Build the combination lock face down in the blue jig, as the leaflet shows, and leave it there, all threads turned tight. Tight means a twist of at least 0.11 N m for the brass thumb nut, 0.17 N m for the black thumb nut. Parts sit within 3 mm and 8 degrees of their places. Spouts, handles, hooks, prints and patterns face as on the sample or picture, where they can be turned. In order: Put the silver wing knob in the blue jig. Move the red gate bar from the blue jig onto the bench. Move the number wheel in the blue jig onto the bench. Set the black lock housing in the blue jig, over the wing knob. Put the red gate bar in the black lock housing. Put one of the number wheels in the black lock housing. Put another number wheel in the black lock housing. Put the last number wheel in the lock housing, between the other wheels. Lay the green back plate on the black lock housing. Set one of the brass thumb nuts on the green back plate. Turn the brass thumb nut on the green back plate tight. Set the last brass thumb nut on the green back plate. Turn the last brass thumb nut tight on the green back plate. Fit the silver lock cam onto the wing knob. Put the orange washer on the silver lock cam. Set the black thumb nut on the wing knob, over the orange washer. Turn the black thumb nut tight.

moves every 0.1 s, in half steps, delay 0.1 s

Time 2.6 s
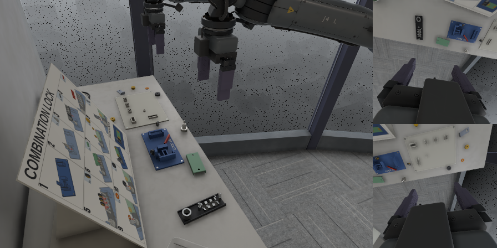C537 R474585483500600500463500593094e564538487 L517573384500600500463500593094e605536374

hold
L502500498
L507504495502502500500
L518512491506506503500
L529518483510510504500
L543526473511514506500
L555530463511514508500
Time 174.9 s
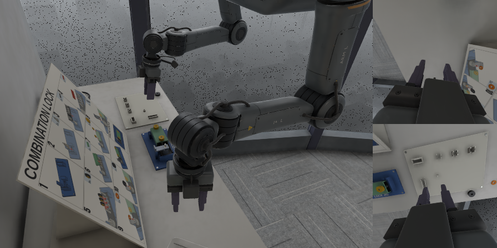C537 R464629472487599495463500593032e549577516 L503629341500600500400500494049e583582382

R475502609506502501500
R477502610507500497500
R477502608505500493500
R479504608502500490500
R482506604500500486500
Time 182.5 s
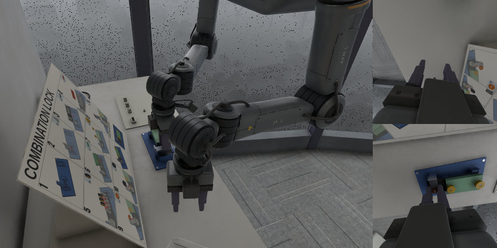C537 R485637403500600500463500593016e518582486 L503629341500600500400500494049e583582382

hold
R500500500500500500510
R500500500500500500506
hold
hold
hold
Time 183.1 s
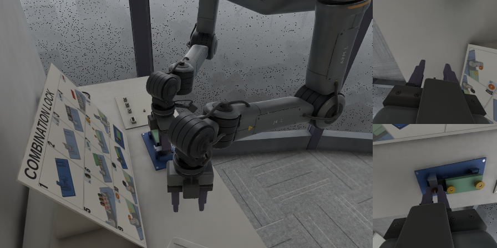C537 R485637403500600500463500593016e518582487 L503629341500600500400500494049e583582382

hold
hold
hold
R499478504
R498460512500504500516
R492464543500520500500
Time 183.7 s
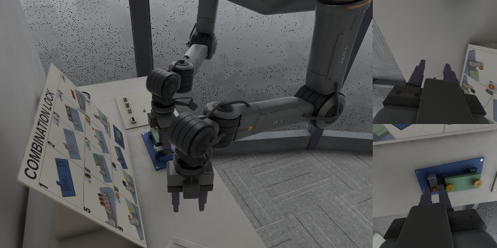C537 R485634404500600500463500593022e518582487 L504629341500600500400500494049e583582382

R488480577500534500500
R486492601500544500500
R485498609502548498500
R483500609502548498500
R483500609500548500500e522488581
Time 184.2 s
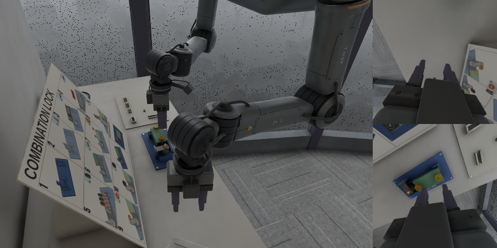C537 R481630428501600500499500600038e518582505 L503629341500600500400500494049e583582382

R483502609500548500500
R483502611502548500500
R483502609502550500500
R483500609500550500500
R483500609502548500500
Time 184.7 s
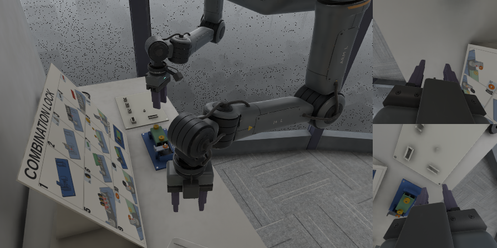C537 R477630458500600500544500590038e529578524 L503629341500600500400500494049e583582382

R483502609502548500500
R481502608502548500500
R483502609502548500500
R481502610502548500500
R482504604500546500500
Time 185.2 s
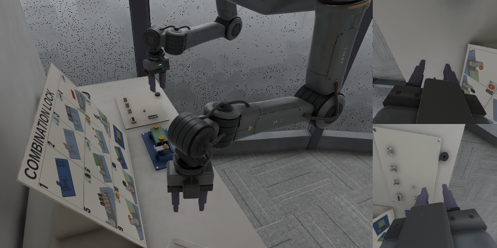C537 R472629488500600500580500560038e546575525 L503629341500600500400500494049e583582382

R488518581500536500500
R493534554502524500500
R496542526502512500500
R499540506
R500526498
